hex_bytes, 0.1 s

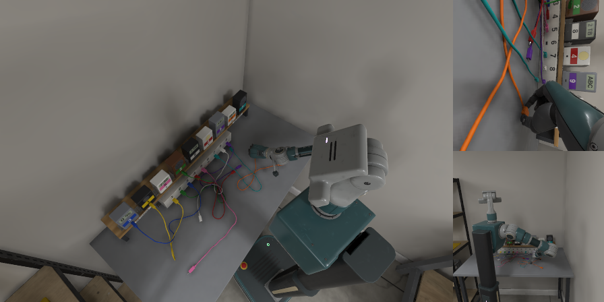R 165 1106 727, -3 71 71, -100 -1 -3, 6, tips 15 32 124, 16 63 125, 6 44 74, -10 40 66, -21 39 60. Base. Camera 1119, 0 83 55, 100 0 0

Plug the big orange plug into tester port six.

800800800800800800FFF80385C7DF80D7A67E78027FE7EA8018017E680280C7EC800800800
